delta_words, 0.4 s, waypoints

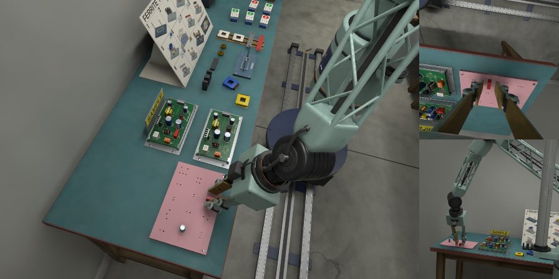R 68 730 282, -41 91 11, -26 0 -97, 36. Base. Camera 772, 6 84 55, 100 -7 0

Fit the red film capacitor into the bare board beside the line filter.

R right 0 close 35 B500500500
